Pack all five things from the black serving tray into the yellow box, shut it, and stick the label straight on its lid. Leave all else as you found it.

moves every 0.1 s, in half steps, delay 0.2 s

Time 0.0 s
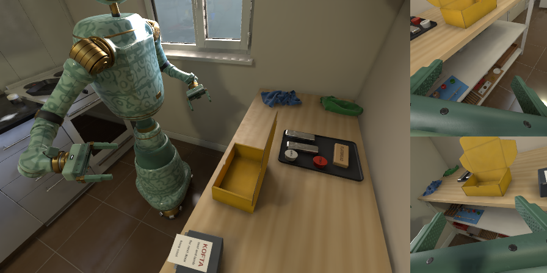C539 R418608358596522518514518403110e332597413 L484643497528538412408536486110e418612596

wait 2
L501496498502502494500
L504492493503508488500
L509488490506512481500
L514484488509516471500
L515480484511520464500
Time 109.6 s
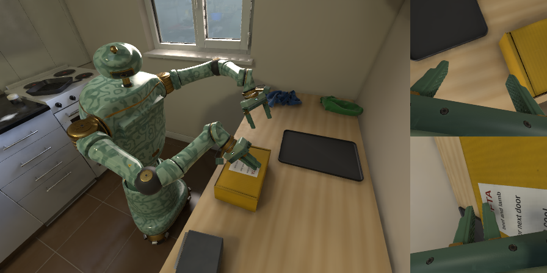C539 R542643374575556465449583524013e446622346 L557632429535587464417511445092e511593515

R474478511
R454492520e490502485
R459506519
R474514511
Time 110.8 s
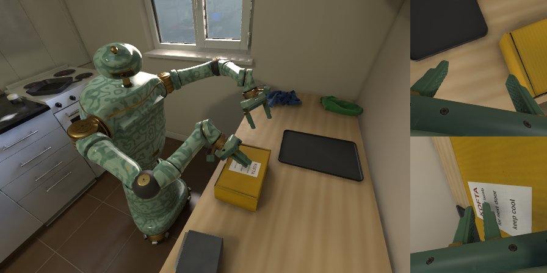C539 R534642377575557465448582524014e445623344 L557632429535587464417511445092e511593515

R457504518
R471514512
R486518506
R496516501
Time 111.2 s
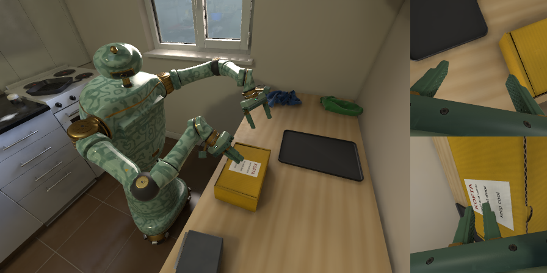C539 R526641381575557466449582524014e443624343 L557632429535587464417511445092e511593515

hold
hold
hold
R498474499
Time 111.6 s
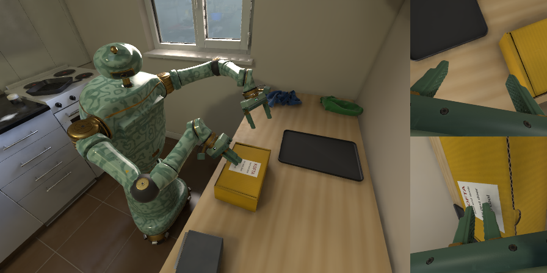C539 R525643381575557466449582524014e443626343 L557632429535587464417511445092e511593515

R496448493499498502506
R489446466493490504500e487462467
R481458436486482506510
R475474417483478509500
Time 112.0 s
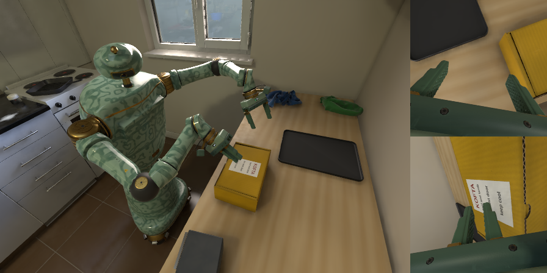C539 R525637380575557466447582522020e443624342 L557632429535587464417511445092e511593515

R472486410482476511506
R474490407482476511500
R474490407480476511507
R473492408480476511500
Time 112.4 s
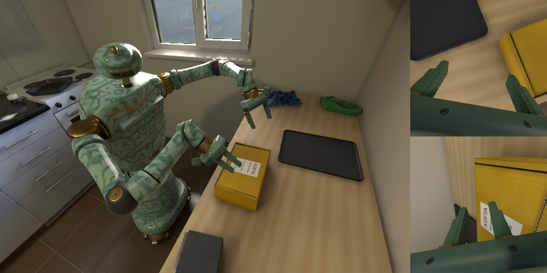C539 R519632362576558471440580502032e432618328 L557632429535587464417511445092e511593515

R471492408481476509506
R471492408481476509500
R473490408480476511505
R476490418483478509500
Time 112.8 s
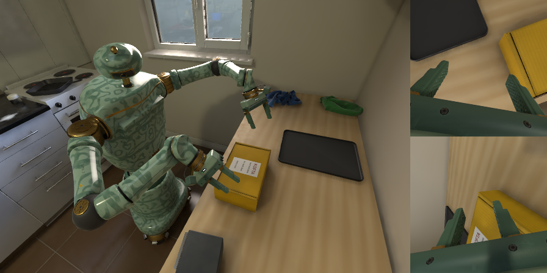C539 R514630342576560476435573479045e416615317 L557632429535587464417511445092e511593515

R478492433487482509500
R487496461493490504500
hold
hold
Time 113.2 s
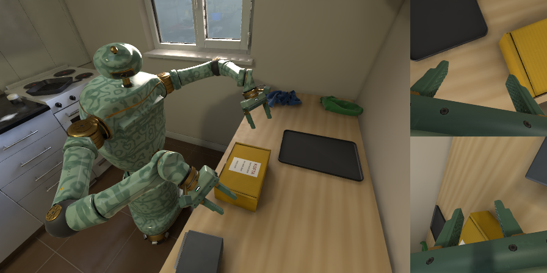C539 R509629326575563480435566462050e403612312 L557632428535587464417511445092e511593515

hold
hold
hold
hold
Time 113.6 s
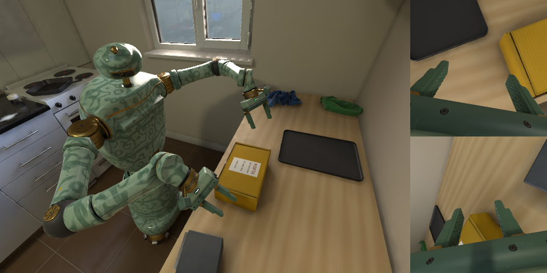C539 R509629325575563480435566461050e402612311 L557632429535587464417511445092e511593515

hold
hold
hold
hold
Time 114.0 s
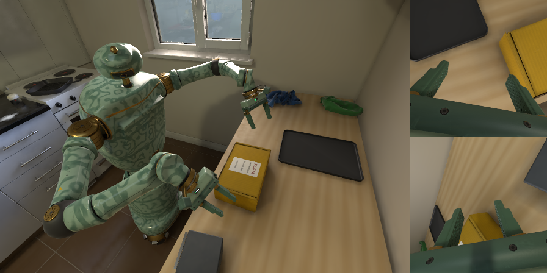C539 R509629325575563480435566461050e402612311 L557632429535587464417511445092e511593515

hold
hold
hold
hold
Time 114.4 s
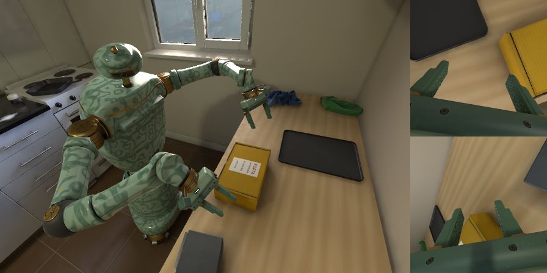C539 R509629325575563480435566461050e402612311 L557632429535587464417511445092e511593515

done
